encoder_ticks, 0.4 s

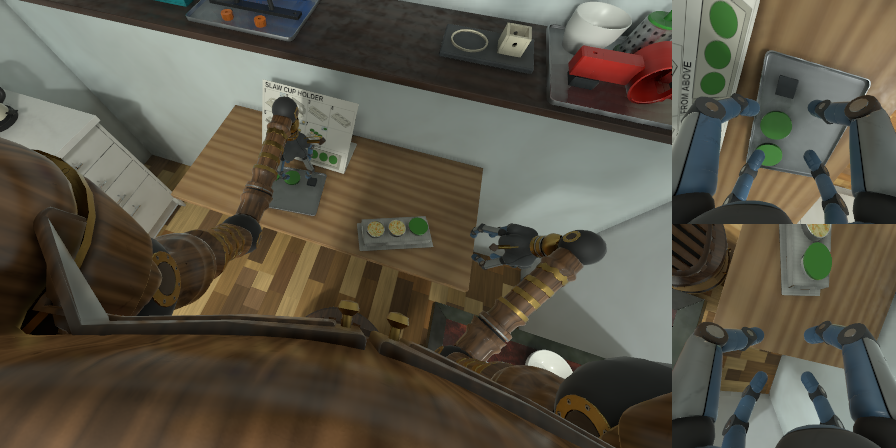R joints -4 -1 39 115 27 -108 2, 516 -401 1002, 29 31 -91, 87 -48 11, 84, tips 0 -52 179, 52 0 179, 0 52 178, -52 0 179. L joints 27 26 -27 81 12 -103 62, 705 333 961, 0 0 -100, -47 -88 0, 97, tips 0 59 179, 59 0 179, 0 -58 179, -59 0 178. Torso joints 599. Camera 96 14 1821, 42 11 -90, 24 -97 0
2001,2038,2490,3354,2353,817,2075,84,0,-52,179,52,0,179,0,52,178,-52,0,179,2358,2340,1739,2964,2182,872,2758,97,0,59,179,59,0,179,0,-58,179,-59,0,178,599

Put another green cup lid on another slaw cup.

2001,2037,2490,3354,2353,818,2075,85,0,-52,179,51,0,179,0,51,178,-52,-1,179,2373,2355,1748,2860,2178,961,2714,97,0,58,179,59,0,179,0,-58,179,-59,0,178,599
